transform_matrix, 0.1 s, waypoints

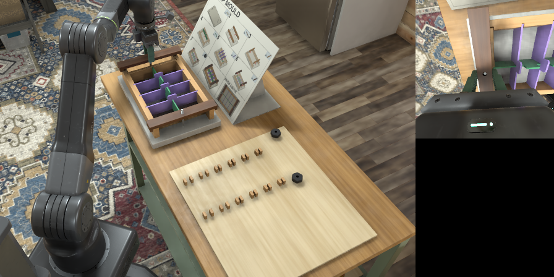R 754 57 106, 0 0 -100, -74 -68 0, 33. Base. Camera -395 -523 1084, 63 20 -75, 30 -96 -1
matrix: 0.675 -0.737 -0.005 0.754 -0.737 -0.675 0.005 0.057 -0.007 0.000 -1.000 0.106; gripper: 0.033
base: 0.000 0.000 0.000

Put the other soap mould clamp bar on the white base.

matrix: 0.675 -0.737 -0.004 0.754 -0.737 -0.675 0.005 0.058 -0.006 0.000 -1.000 0.096; gripper: 0.000
base: 0.000 -0.001 0.001
